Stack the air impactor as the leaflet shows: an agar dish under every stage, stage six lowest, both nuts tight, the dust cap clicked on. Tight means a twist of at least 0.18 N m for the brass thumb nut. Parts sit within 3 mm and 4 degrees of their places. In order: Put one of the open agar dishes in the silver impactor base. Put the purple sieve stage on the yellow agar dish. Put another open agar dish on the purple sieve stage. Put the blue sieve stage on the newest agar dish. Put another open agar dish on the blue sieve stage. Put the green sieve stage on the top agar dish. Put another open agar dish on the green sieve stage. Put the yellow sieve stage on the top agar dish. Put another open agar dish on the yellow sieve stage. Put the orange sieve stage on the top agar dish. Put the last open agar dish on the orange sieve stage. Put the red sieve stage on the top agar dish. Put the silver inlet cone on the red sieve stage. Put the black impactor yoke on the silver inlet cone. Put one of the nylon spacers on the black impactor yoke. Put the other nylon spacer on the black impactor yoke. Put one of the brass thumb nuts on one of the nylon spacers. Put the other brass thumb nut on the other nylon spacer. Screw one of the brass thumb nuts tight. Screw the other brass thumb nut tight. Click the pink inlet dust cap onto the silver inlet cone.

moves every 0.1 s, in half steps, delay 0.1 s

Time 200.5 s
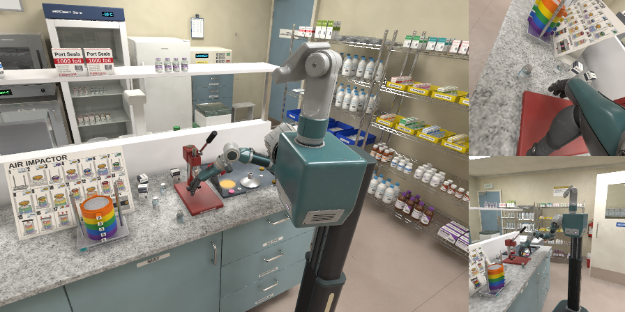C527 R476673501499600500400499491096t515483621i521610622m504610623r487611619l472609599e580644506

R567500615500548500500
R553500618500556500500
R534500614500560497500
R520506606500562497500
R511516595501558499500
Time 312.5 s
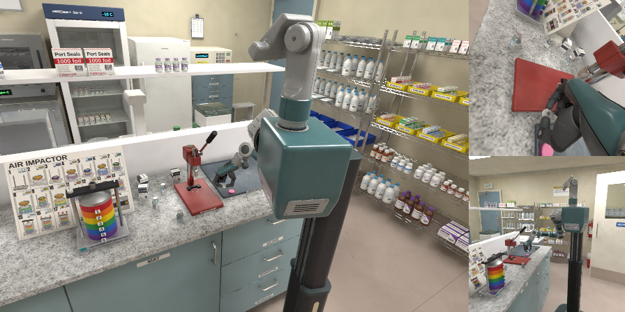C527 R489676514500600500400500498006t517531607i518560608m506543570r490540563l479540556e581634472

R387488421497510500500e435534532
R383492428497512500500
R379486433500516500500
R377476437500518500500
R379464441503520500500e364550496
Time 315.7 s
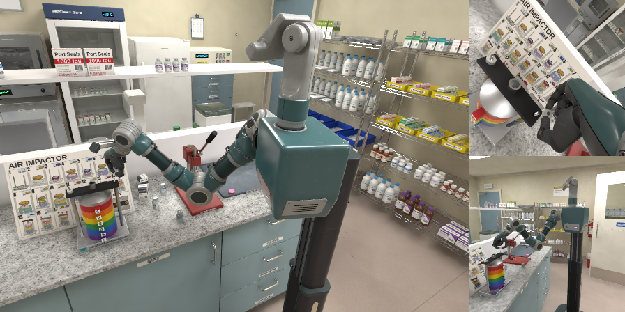C527 R394633462500600500425500566006t517531607i518560608m506543570r490540563l479540556e473641456

R496510490
R501508496
R503506497
R503506497
R501506499
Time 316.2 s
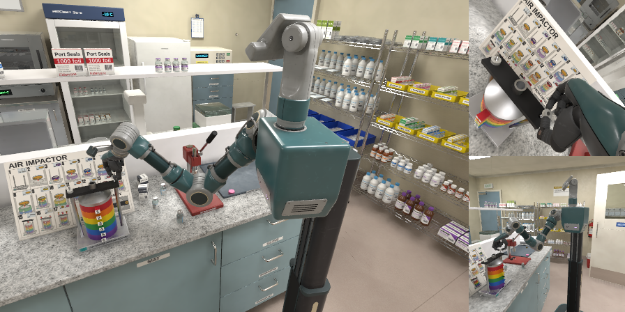C527 R392635461500600500425500566006t517531607i518560608m506543570r490540563l479540556e474641455

hold
hold
hold
R504500499
R504504499
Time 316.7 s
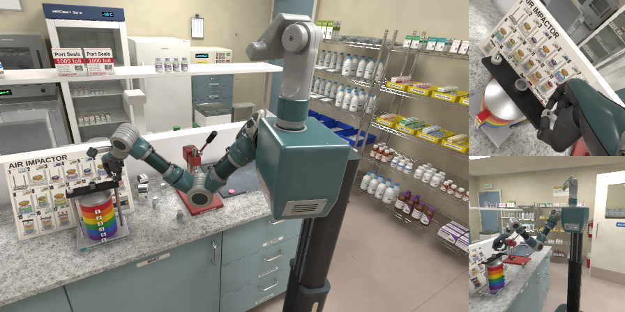C527 R392636461500600500424500566005t517531607i518560608m506543570r490540563l479540556e474641455

R503508497
R503510497
R504508499
R504508499
R503508497
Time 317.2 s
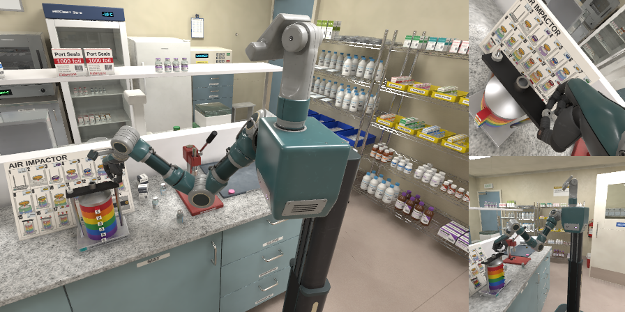C527 R392639461500600500424500566006t517531607i518560608m506543570r490540563l479540556e476642455

R503508497
R503508497
R503508497
R504506499
hold
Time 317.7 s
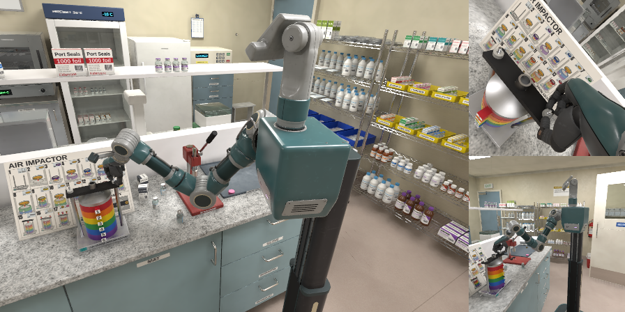C527 R392641461500600500425499566005t517531607i518560608m506543570r490540563l479540556e476643455

R503498497
hold
hold
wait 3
Rt501500500i500499500
Rt500500499i500499500
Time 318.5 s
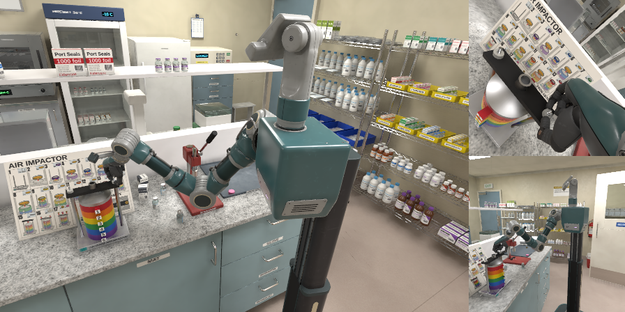C527 R392640461500600500424500566005t517531607i518560608m506543570r490540563l479540556e476643455

Rt500499500i500501500
Rt500498500i500502500
Rt500497501i500503500
Rt499497500i499504500
Rt499492500i498511499m500500501r500500501l500500501
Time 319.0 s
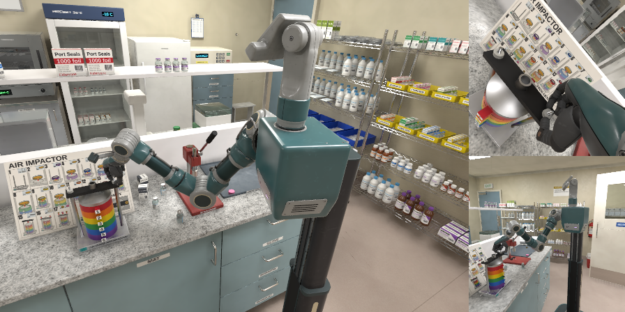C527 R392640461500600500424500566008t517529607i518562608m506543570r490540563l479540556e476643455

Rt499491499i498515499m500500503r500500502l500500502
Ri498514499
Rt500497500i500504500r500500502l500500502
Ri500498500m500500501
Ri500496501m500500501
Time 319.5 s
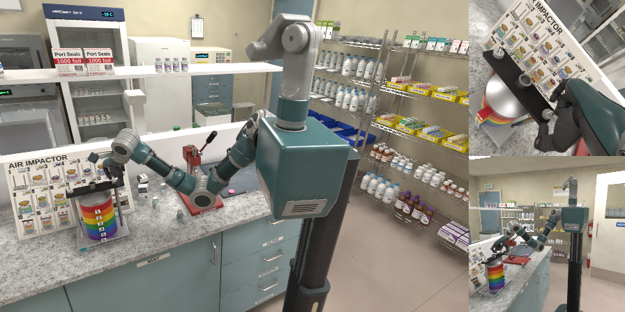C527 R392641461500600500424500566026t516520606i516578607m506543573r490540565l479539558e476643455

Rr500500501
hold
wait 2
R504490499
R506478500
R519472510500496500500
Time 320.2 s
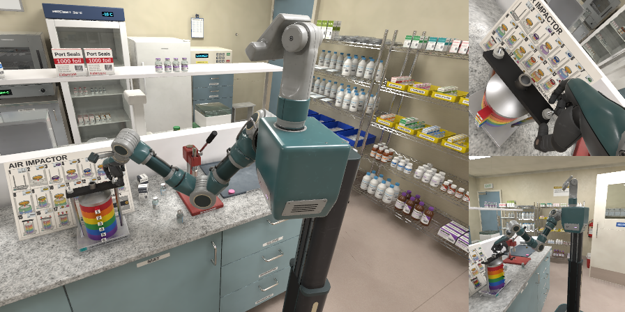C527 R393639461500600500424500566024t517520606i516574608m506543574r490540566l479539559e476643455

R540478522500488500500
R564500534500482500500
R584532548500476500500
R596556554497472500500
R600568555499472499500
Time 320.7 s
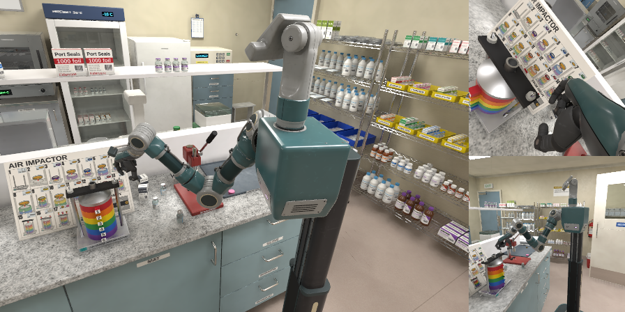C527 R404639468500600500417500556024t517520606i516574608m506543574r490540566l479539559e485648462

R600570552500474500500
R604568551500476500500
R608562549500480500500
R612556548500482500500
R617550546500486500500
